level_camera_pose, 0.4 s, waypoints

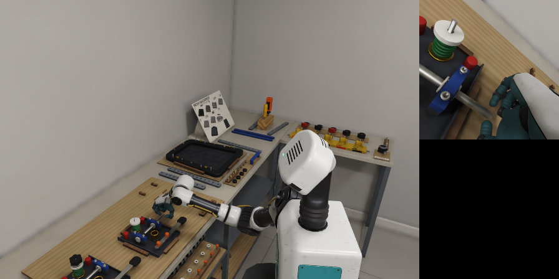R -191 942 1194, 0 100 0, -89 0 46, 12, tips 17 28 106, 18 67 107, 6 43 74, -10 40 66, -21 39 60. Base. Camera 1773, 1 42 91, 100 -2 0
R452736548500600500411500546012t500500500i500500500m500500500r500500500l500500500 B500500500

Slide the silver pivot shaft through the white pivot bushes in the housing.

R452735548500600500411500547006t500505500i500495500r500500499
